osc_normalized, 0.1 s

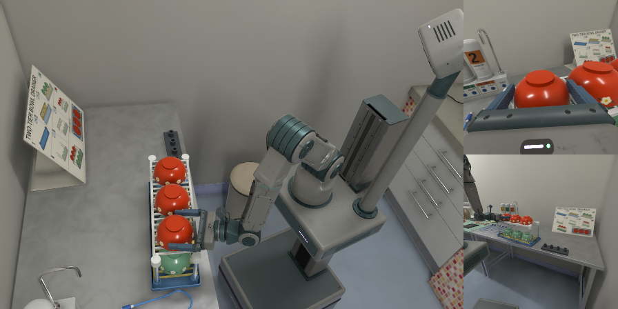R 580 -16 1009, 83 -53 -16, -54 -84 0, 108. Base. Camera 845 584 2047, -40 -56 -72, -87 47 11

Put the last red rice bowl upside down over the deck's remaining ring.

[0.000, 0.002, -0.003, 0.000, 0.000, 0.000, -1.00, 0.000, 0.000, 0.000]
